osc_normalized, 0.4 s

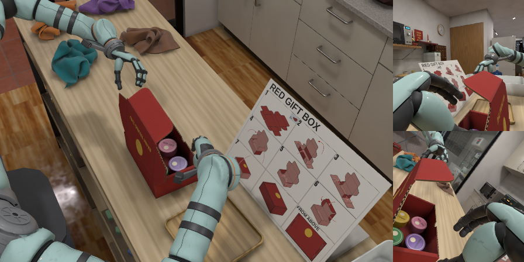R 528 -164 1032, -4 37 -93, 49 82 30, 46, tips 13 10 105, 18 68 105, 3 69 105. L 486 147 1064, -34 -74 -58, -69 61 -38, 50, tips 12 -8 104, 18 -70 105, 4 -71 105. Base. Camera 180 -770 1897, 34 59 -74, 87 -50 0

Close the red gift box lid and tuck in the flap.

[-0.315, 0.016, 0.252, 0.077, -0.090, -0.271, -0.07, 0.000, 0.001, 0.000, 0.000, -0.007, 0.007, 0.000, -0.007, -0.003, -0.126, 0.034, 0.036, 0.436, -0.458, 0.044, -0.02, 0.000, -0.020, 0.000, 0.000, 0.022, 0.004, 0.002, 0.020, 0.001, 0.000, 0.000, 0.000]
